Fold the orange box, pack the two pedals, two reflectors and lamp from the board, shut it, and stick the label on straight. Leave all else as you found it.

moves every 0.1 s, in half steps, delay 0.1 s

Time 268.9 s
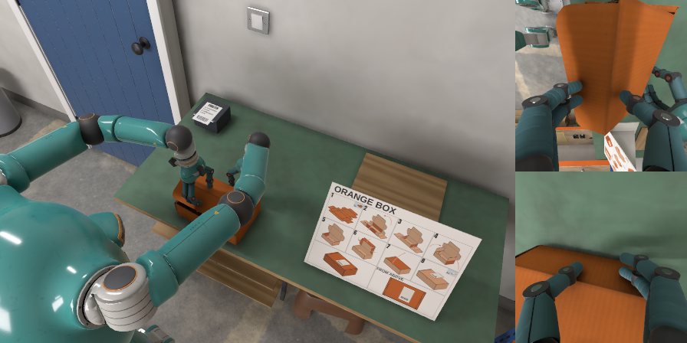C552 R489776446474597497590523464053t500464646i512535646m488534647e489703377 L459745419518598492552498586053t500535645i512465647m488465647e380702447

L500510500531500479500
L500518502536500476500i500502500
L503524505534500477500
L506528511525500485500i500503500
L509530516
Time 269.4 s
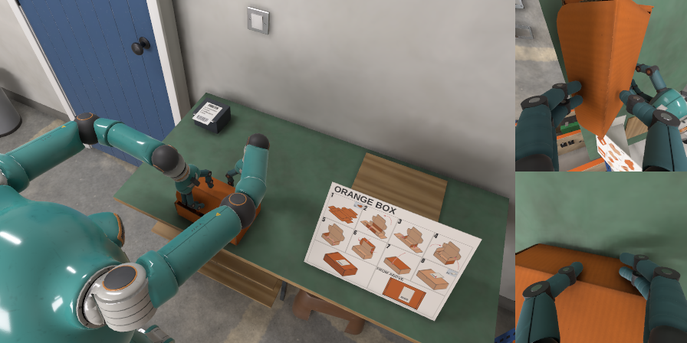C552 R489776446474597497590523464053t500464646i512535646m488535647e490703376 L460750420535592518549466581054t500535645i512463647m488465647e377704449

L513534522495500503500i500504500
L513534524484500509500
L510522518486500509500i500505500
hold
Li500506500m500501500
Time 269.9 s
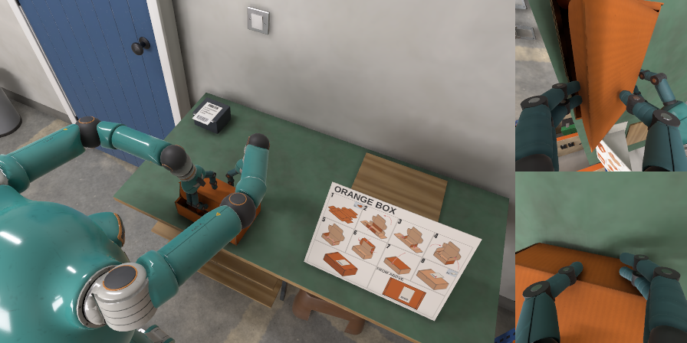C552 R489776446474597497590523464053t500465646i512535646m488535647e490703376 L462756424530595511550475583054t500535645i512464647m488465647e377706448

hold
L503506504i500506500
L500518502502500500500i500506500
L498530498504500497500i500506500
L494532491505500497500i500506500
Rm500499500 L491532486507500496500
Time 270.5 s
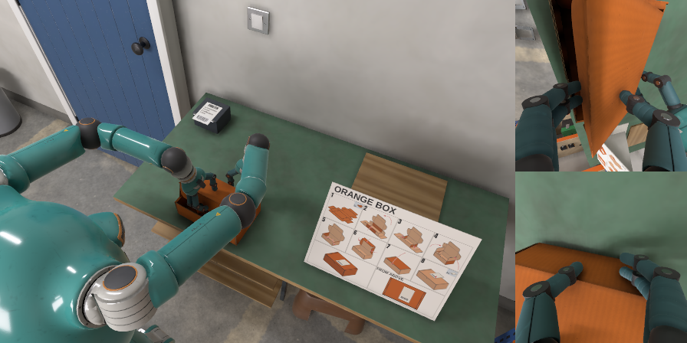C552 R489776446474597497590523464053t500465646i512535646m488535647e490703376 L462759423531594512550473582053t500536645i512465647m488465647e376709448

L488524480500500500500
L485516477489500506500
Rt500499500 L487510478477500515500t500494500i500505499m500503500
L487510478466500523500t500489499m500505499
L490510480460500524500i500502499
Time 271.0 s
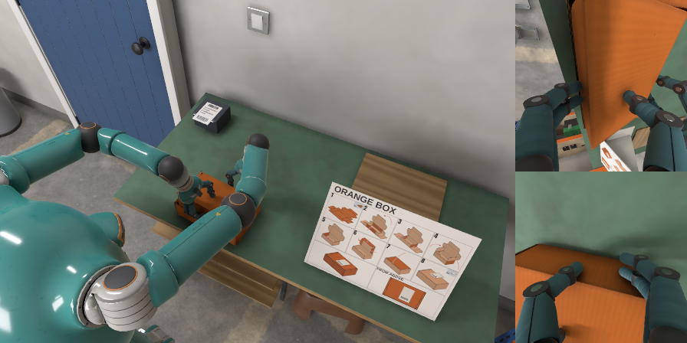C552 R489776446474597497590523464053t500464646i512535646m488534647e490703376 L458764418526597504551483584056t500540646i512466647m488466647e377712447

L490514480458502525500i500504499m500504499
L491524484465502519500t500492499i500504499
L494530489476500513500t500503501i500497501m500496501
L494522493487500509500i500496501
Lt500508502
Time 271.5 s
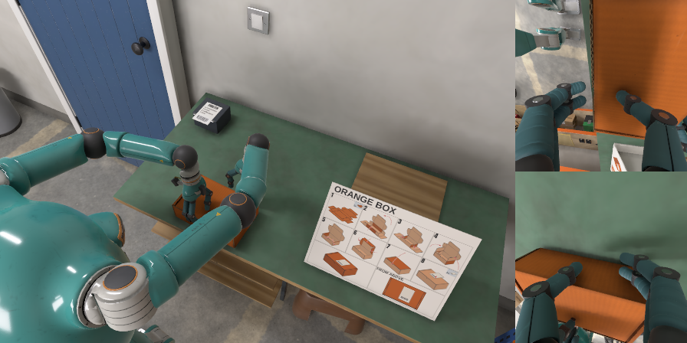C552 R489776446474597497590523464053t500464646i512535646m488534647e490703376 L456767413509597477551516584045t500531644i512469646m488469646e378715444

Lt500507502
Lt500507502
R502494502t500504500i500496500m500496500 L498508500t500499502i500505500m500505500
R513456502504500497500t500505500i500495500m500495500 L495474507498502502500t500490501i500512500m500512500
R524416499509500494500t500505500m500495500 L488438519500506500500i500512500m500512500
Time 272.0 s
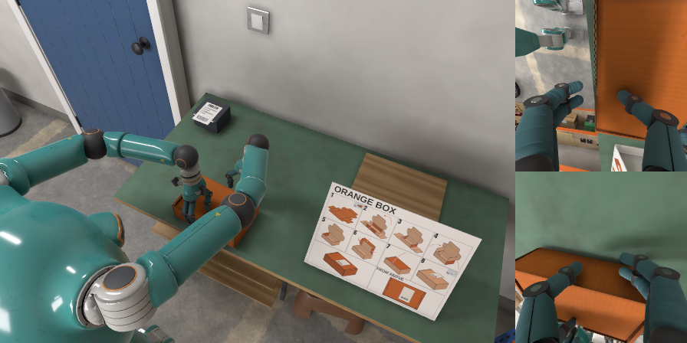C552 R489775446474597497590523464050t500465646i512533646m488533647e492701375 L455767413508597476551516584047t500533646i512468647m488468647e378714445

R536398485514502491500t500505500i500495500m500495500 L474426542505518495500t500492498i500505499m500505499
R538410464516504491500t500502500i500499500m500499500 L456450564511528494500t500483494i500513496m500513496
R539436439510508490500t500505499i500496499m500496499 L447468578513532493500t500496499i500503499m500503499
R537464419502512489500t500503500i500497500m500498500 L445472583515532495500t500491497i500508498m500508498
R533488403496514491500t500506499i500496500m500496499e547468409 L445476583515532495500t500507503i500497502m500497502
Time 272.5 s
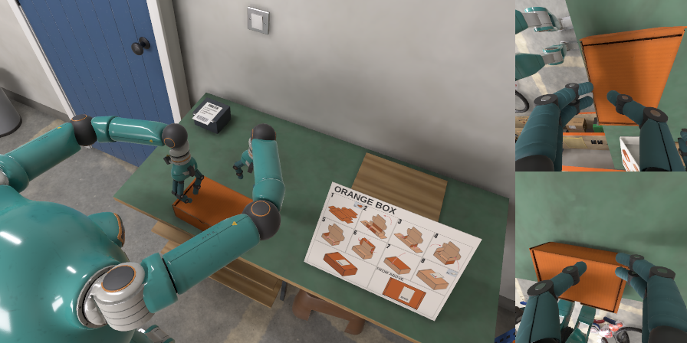C552 R499753437484598509591518462039t500472645i512528646m488527646e509687355 L446753428509598482568507573017t500516643i512482645m488482645e367705454

R532498396494516493500t500501500i500499500m500499500 L445474583515534493500
R530502396493516493500t500499500 L445474583515534493500
R525508403491514494500 L448480578515530493500
R517504441493508495500 L467486548509520496500
R506502478 L487496517
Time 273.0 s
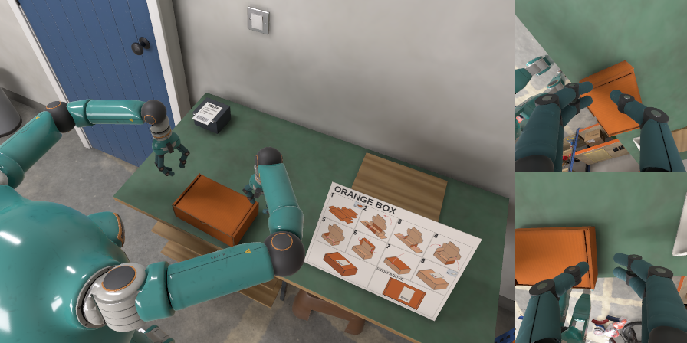C552 R506753410492600505586509449036t500473645i512526646m488526646e516682333 L432747450512599493586493550025t500522645i512480647m488480646e351699459

L500500502
hold
hold
hold
hold
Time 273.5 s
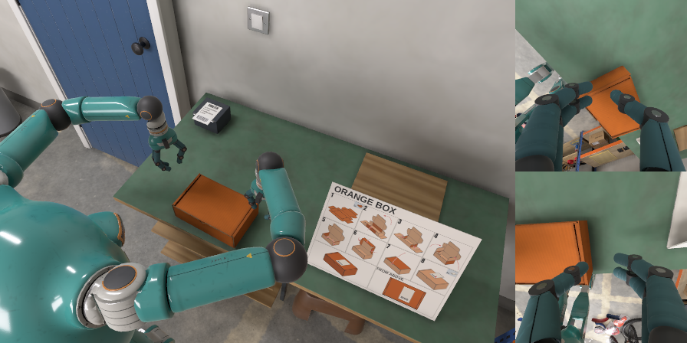C552 R507753409493600504586509449036t500473645i512526646m488526646e516682333 L431746450512599493587493548025t500522645i512480647m488480647e351699459

L504502497498498498500
L511502492491496494500
L520502486483494489500
L527502480479490486500e498510498
L534500477472486483500e496506499
L542492475467482478500e494510499
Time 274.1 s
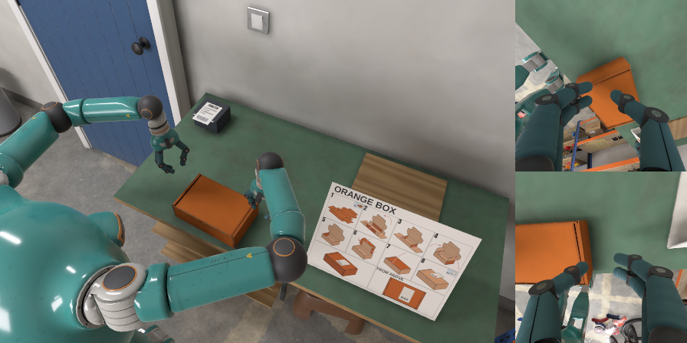C552 R507753410493600504586509449036t500473645i512526646m488526646e516682334 L436747446521596481583493555025t500522645i512480647m488480647e350701458

L551486477462478473500e492516500
R500500500 L558478482455474470500e489518498
L564466493450466467500e489518498
L567456507448460466500e487520497
L568450525444454464500e487522497
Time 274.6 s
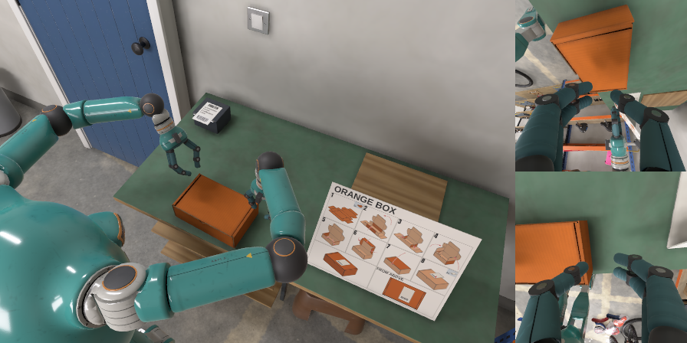C552 R507752410493600504586509449036t500473645i512526646m488526646e516682334 L452740441551574456565500576025t500522645i512480647m488480647e348706458

L567442550441448461500e485524495
L559438578437440462500e485526495
L546440607436434464500e482526493
L533448630436430466500e484526493
L515460644436428468500e484528493
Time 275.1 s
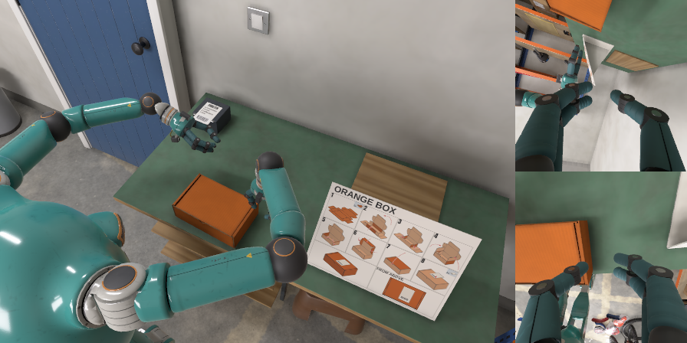C552 R507752410493600504586509449036t500473645i512526646m488526646e516682334 L469723461591526467523534591025t500522645i512480647m488480647e345712457

L499476647437430470500e484528493
L486490640437432472500e486526493
L474504622440436475500e488526490
L466518603443440479500
L462536583444444485500
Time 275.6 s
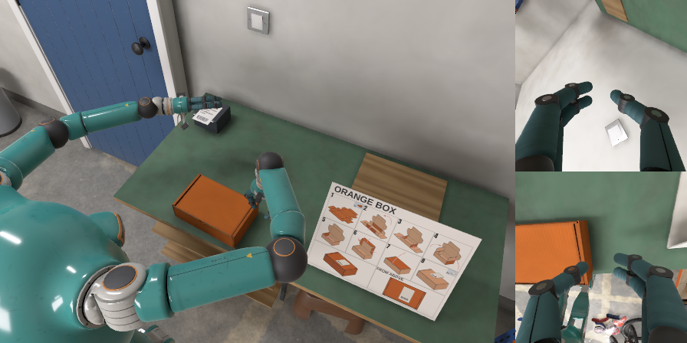C552 R507752410493600504586509449036t500473645i512526646m488526646e516682334 L467718499598499522488579560025t500522645i512480647m488480647e342718455

L459552570445448489500e490524492
L455562558447452492500e492524491
L452576544449456498500e494524491
L451574532451460502500e494518491
L451580520454462503500e494516491
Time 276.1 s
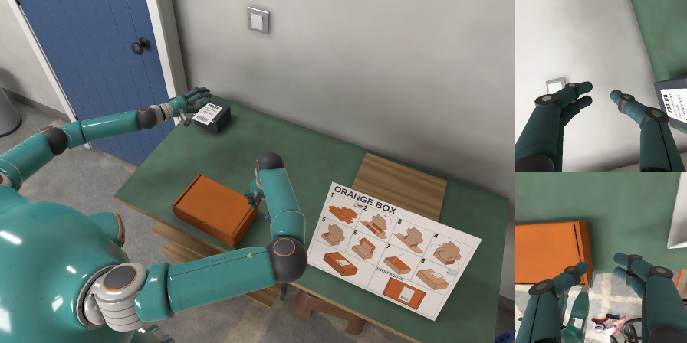C552 R507752410493600504586509449036t500473645i512526646m488526646e516682334 L455735516579514560478597506025t500522645i512480647m488480647e340724452

L453576510458466506500e494514493
L459572500463472508500e495512495
L464562495469478506500e497510495
L470550492475482507500
L476540491479486506500
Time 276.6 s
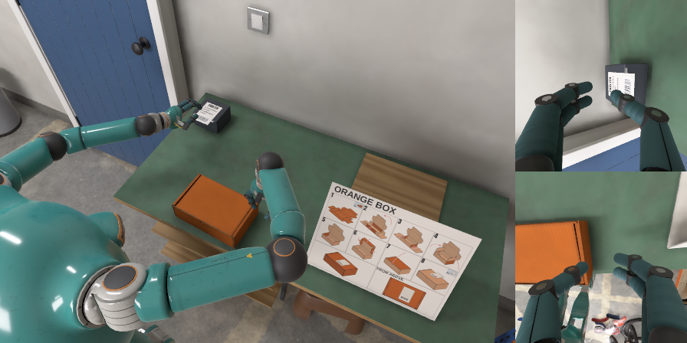C552 R507752410493600504586509449036t500473645i512526646m488526646e516682334 L443754518560541569476591466025t500522645i512480647m488480647e338727451

L482532491485490505500
L491516496
L496504499496498501500
hold
L500498502
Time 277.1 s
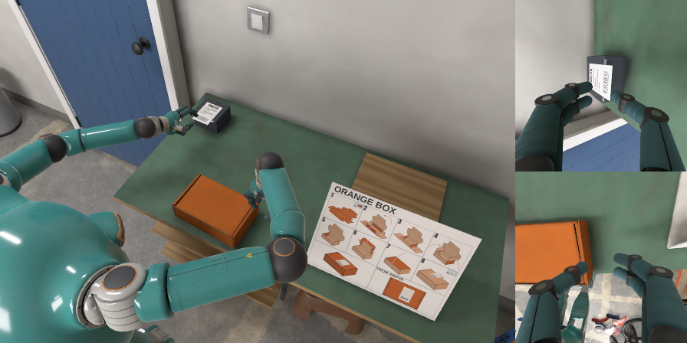C552 R507753409493600504586509449036t500473645i512526646m488526646e516682334 L439760516554550568476586456025t500522645i512480647m488480647e338727451

hold
L502502500
L502518502502502500500
L505534503504502499500
L505544505504502499500
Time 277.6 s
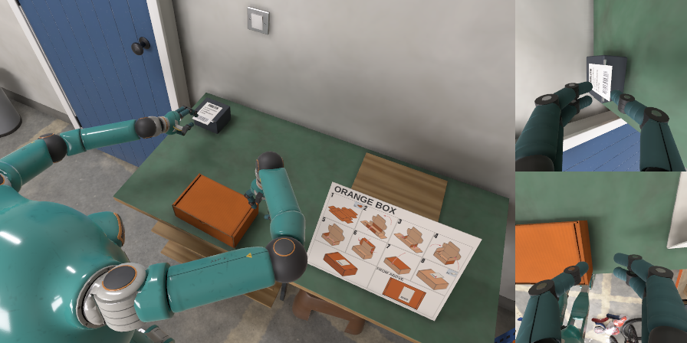C552 R507752409493600504586509449036t500473645i512526646m488526646e516682334 L440762516555549568475587457025t500522645i512480647m488480647e339729449

L507542505504502497500
L509536514504500497500
L515526522
L518514529502500500500
L519506531
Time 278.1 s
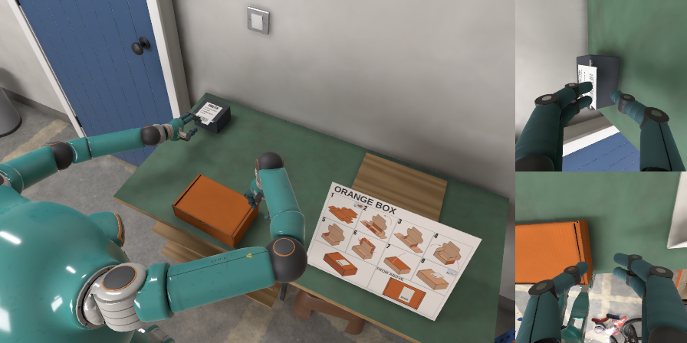C552 R507752409493600504586509449036t500473645i512526646m488526646e516682334 L443771520556546569477588460025t500522645i512480647m488480647e346732447

L518500529
L516498527
L510500518
hold
hold
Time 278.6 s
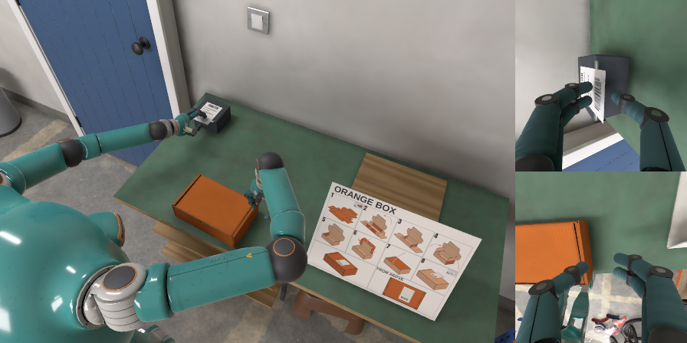C552 R507753410493600504586509449036t500473645i512526646m488526646e516682334 L447772527556546569477589460025t500522645i512480647m488480647e352729447

hold
Lt500497500i500503500m500503500
Lt500495500i500505500m500505500
Lt500495500i500505500
Lt500495500i500505500m500505500
Lt500495500i500505500m500505500
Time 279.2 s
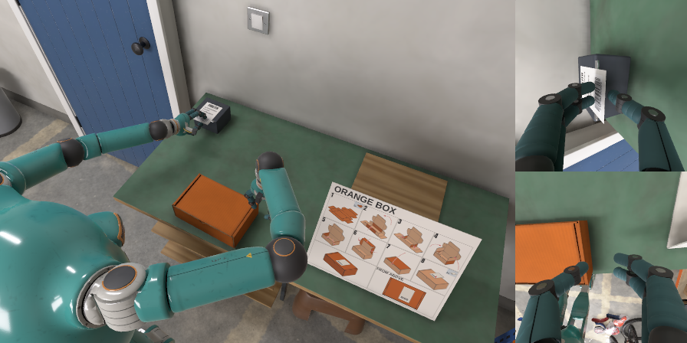C552 R507753409493600504586509449036t500473645i512526646m488526646e516682334 L447771527556546569477589460015t500517645i512484647m488484647e352729447

Lt500495500i500505500m500505500
Lt500495500i500505500m500505500
Lt500495500i500505500m500505500
Lt500495500i500505500m500505500
Lt500495500i500505500m500500499
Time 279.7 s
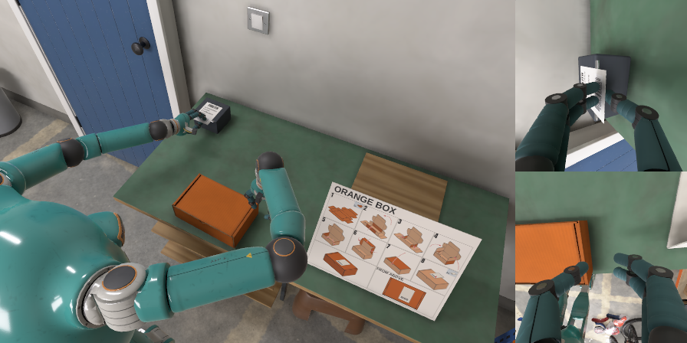C552 R507752409493600504586509449036t500473645i512526646m488526646e516682334 L447771527556546569477589460002t500510645i512491647m488490647e352729447

L500500500t500498499i500503499m500503499
L500492498t500490495i500508496m500510496
L497484495t500483490i500514492m500516493
L496478491t500481488i500517491m500517492
L494476489t500482490m500515493
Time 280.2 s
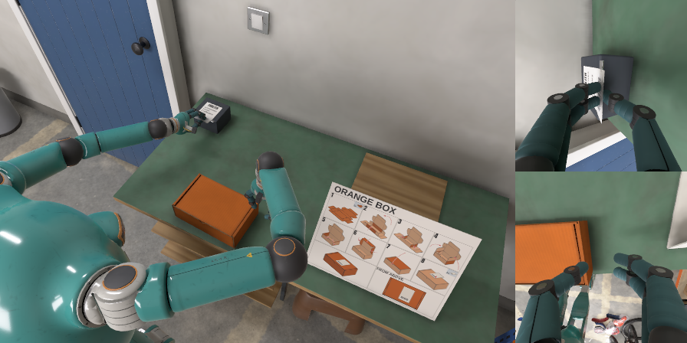C552 R507753410493600504586509449036t500473645i512526646m488526646e516682334 L446769526556546569477589460000t500505643i512493646m488493646e350729448

L494462493i500516492m500515493e478480515
L497450496t500485492
L499440496
L497446495
L497462496
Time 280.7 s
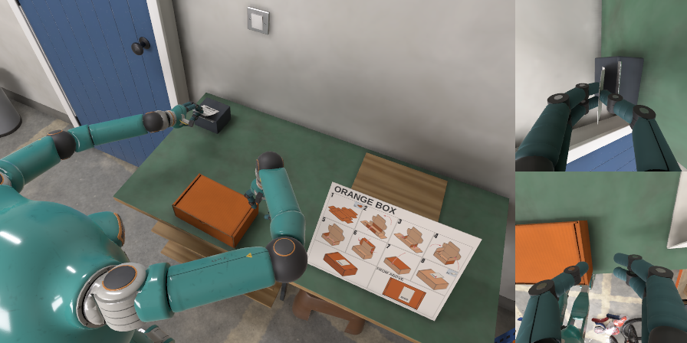C552 R507753410493600504586509449036t500473645i512526646m488526646e516682334 L445756524556546569476589460000t500505643i512493646m488493646e345723452

hold
hold
hold
L502472469
L503448434
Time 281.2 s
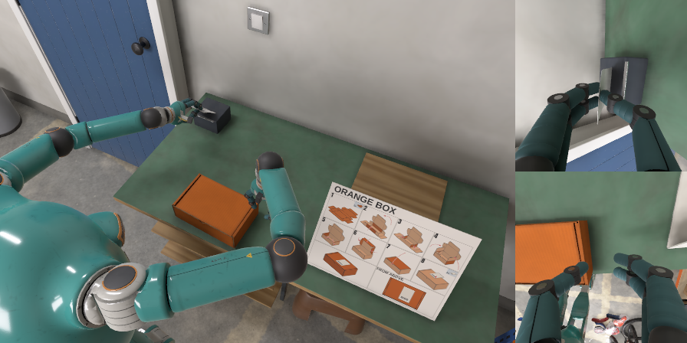C552 R507753410493600504586509449036t500473645i512526646m488526646e516682334 L445752522556546569476588460000t500505643i512493646m488493646e344723453

L512458408
L522486396e498520490
L528502388e509526486
L530500388e519528484
L530500388e527530480
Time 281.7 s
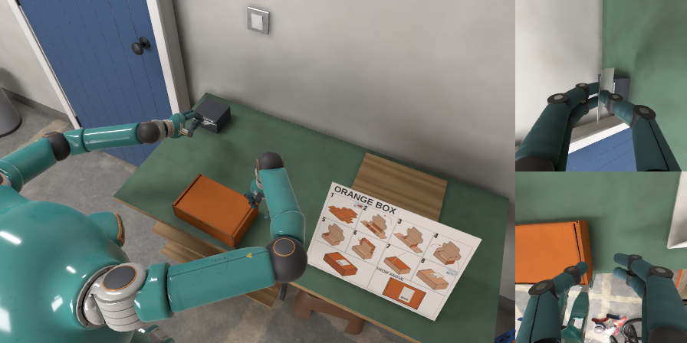C552 R507753410493600504586509449036t500473645i512526646m488526646e516682334 L450747494556546569476588460000t500505643i512493646m488493646e343728450

L530502388e534530479
L530500388e540528476
L530502388500502500500e543528473
L530500388e549526470
L528502388e554524466
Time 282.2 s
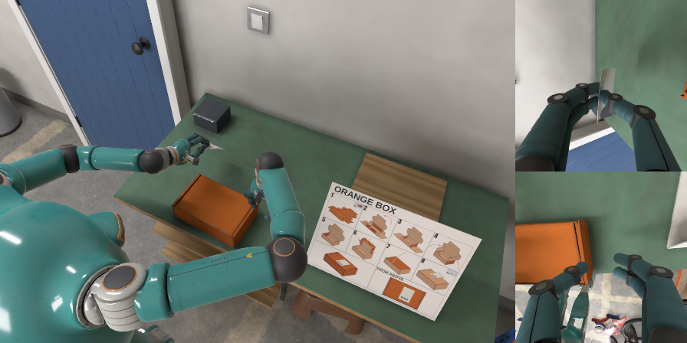C552 R507753410493600504586509449036t500473645i512526646m488526646e516682334 L458747464557546568476588460000t500505643i512493646m488493646e354735443

L528500388e559522461
L531500390e563520457
L530502388t500485493i500517492m500515493e564518452
L528502388e565514450
L528500388e564510444
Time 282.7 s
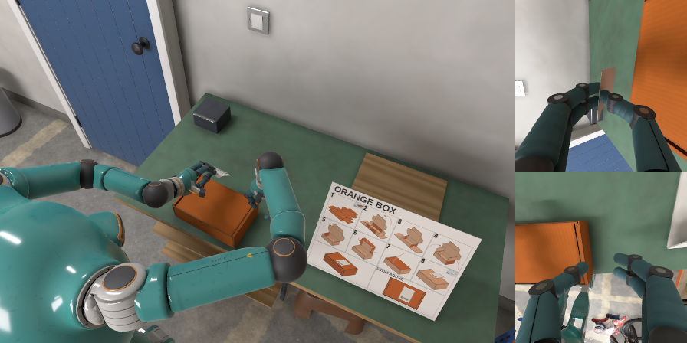C552 R507753409493600504586509449036t500473645i512526646m488526646e516682334 L465747434557546568476589460000t500505644i512494646m488493646e371740431

L528500396e560508443
L517500433e538504464
hold
L500500500
hold
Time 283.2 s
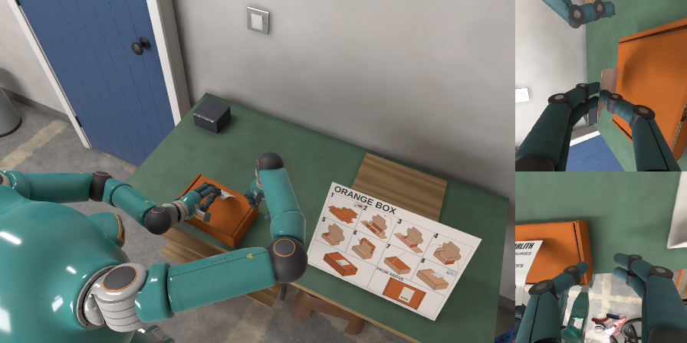C552 R507753410493600504586509449036t500473645i512526646m488526646e516682334 L469747419557546568476588460000t500505644i512494646m488493646e379741423

L500502502
L500512502498500498500
L501522504497500496500
L501528506497500495500
L501526506
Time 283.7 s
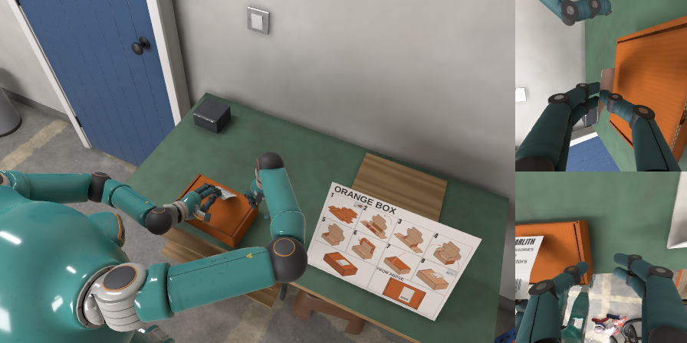C552 R507753410493600504586509449036t500473645i512526646m488526646e516682334 L469751420557546568478588459000t500505644i512494646m488493646e377743423

L497524495498500498500
L492524483
L490524480496502501500
L490524482
L491528486495500503500
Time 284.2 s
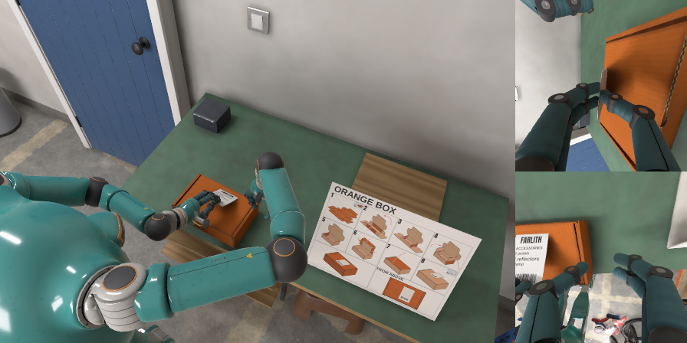C552 R507753409493600504586509449036t500473645i512526646m488526646e516682334 L467757417558548566478587457000t500505644i512494646m488493646e374747421

L491528486493500504500e494508493
L493528487493500504500e495506495
L494528491495500503500
L497518495496500503500
hold
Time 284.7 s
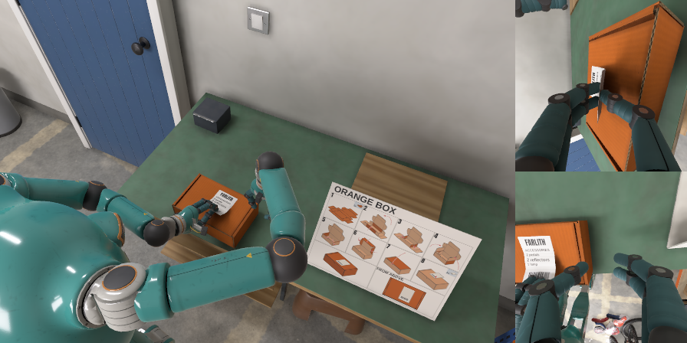C552 R507753410493600504586509449036t500473645i512526646m488526646e516682334 L465764414556553564475584452000t500505644i512494646m488493646e373749419

hold
R471504526503500493500
R439508551505502487500
R423510563507500484500 Lt500486492i500517490
R425510562507500484500
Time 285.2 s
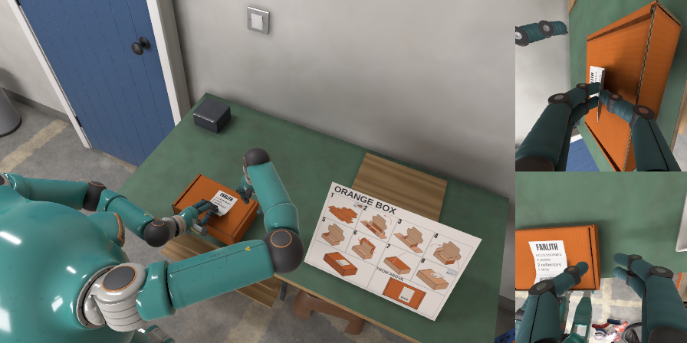C552 R497754418500600507586504449036t500473645i512526646m488526646e514683342 L465764414556553563475584452000t500505644i512494646m488493646e373749419

R426516560505500487500e470506573
R428524556506502489500
R431538551505502493500
R437550541
R462546522
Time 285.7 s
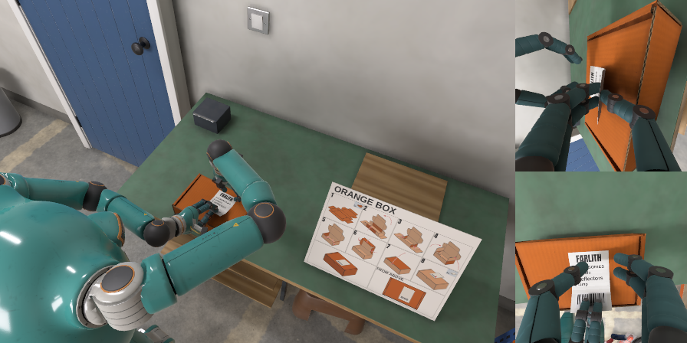C552 R478762433508599511585498448036t500473645i512526646m488526646e505688361 L465764414556553564475584452000t500505644i512494646m488493646e373749419

R487534507
R500528500
R500526498
R500522498
Rt500502500i500499500m500499501
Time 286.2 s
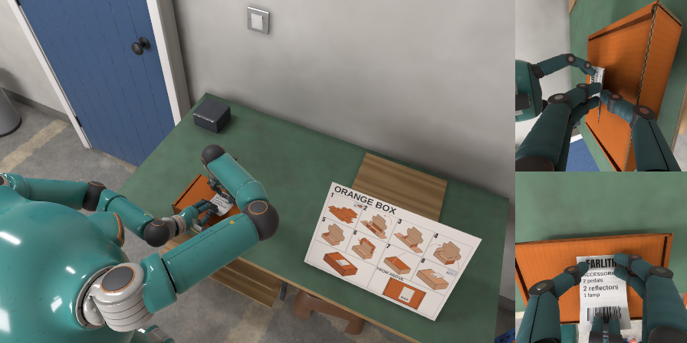C552 R476767434508599512585499448035t500474645i512526646m488527646e504691362 L465764414556553564475584452000t500505644i512494646m488493646e373749419

Rt500505499i500496499m500495500
Rt500510498i500492498m500492499
Rt500511497i500492498m500490499 Lt500489495i500513494m500512495
Rm500491499 Lt500496498i500504498m500504498
Rt500501500i500499500m500494500 L500496502t500501500i500499500m500499500
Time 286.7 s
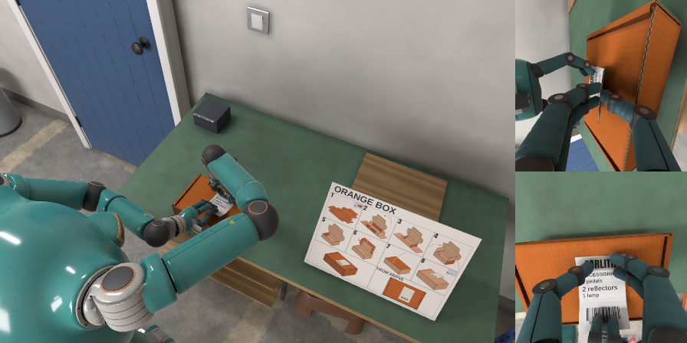C552 R477768433509599510585498448020t500484642i512518644m488524644e504691363 L465765414556553564475584452000t500506644i512494646m488493646e373749419

Rt500496502i500502501m500497502 L503494504t500502500i500498500m500498500
Rt500494502i500504501m500499502 L503494504t500503500i500497500m500497500
Rt500493502i500504501 L503494504t500504500i500496500m500496500
Rt500493502i500504501m500500502 Lt500509501i500493500m500493500
Rt500493503i500503501 L503496504t500510501
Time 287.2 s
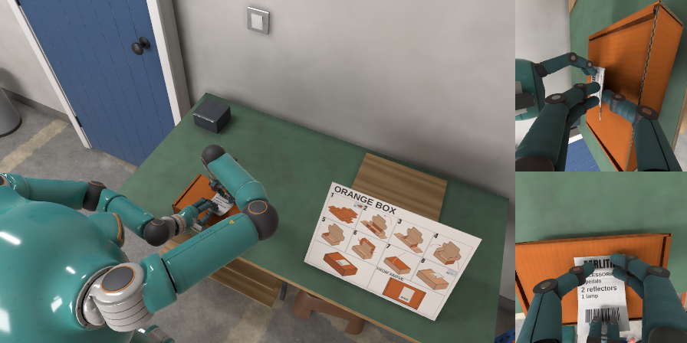C552 R477768433509599510585498448024t500482642i512522645m488524644e503691363 L465763414556553564475584452005t500511644i512489646m488489646e373749419

Rt500493503i500503501m500501502 L502496502t500510501
L499498496t500508501
Rt500493502 L494500489
L491500486i500499500m500499500
L490500480t500499499
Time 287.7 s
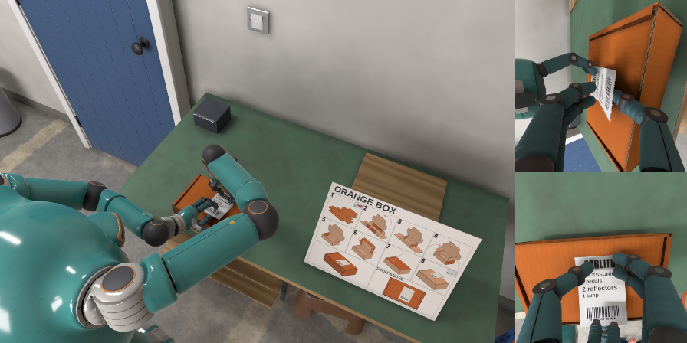C552 R476768433509599510585498448027t500480643i512525646m488524645e504691363 L465763413556553564475584452021t500523646i512485646m488485646e373749419

Rm500501502 L489500476t500497499
Ri500501500 L485498475t500496499
L464496473t500495499
L447492472e476510505
R504518497500500498500t500496502 L459492480t500496498
